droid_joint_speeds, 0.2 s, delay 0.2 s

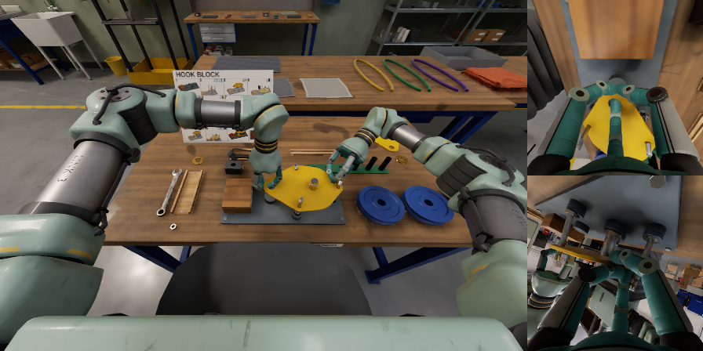R joints 74 41 -79 62 -93 129 -59, 472 -219 916, -54 65 -54, -79 -61 5, 11, tips 0 7 138, 15 -10 144, 2 16 143. L joints 94 12 -97 98 -116 104 81, 443 0 913, -8 4 -100, 88 48 -5, 8, tips 0 10 144, 7 0 143, -17 -8 147. Torso joints 336. Base. Head 0 50. Camera 105 -2 1366, 64 0 -77, 0 -100 0

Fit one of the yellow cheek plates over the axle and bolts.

[-0.01, 0.01, 0.03, 0.05, 0.02, -0.02, 0.02, 0.76, 0.000, -0.094, 0.012, -0.129, -0.057, -0.031, 0.123, -0.086, -0.032, 0.00, 0.00, 0.00, 0.00, 0.00, 0.00, 0.01, 0.84, 0.000, 0.006, 0.007, 0.000, 0.000, 0.000, 0.000, 0.000, 0.000, 0.000, 0.000, 0.000, 0.00, 0.00, 0.00]
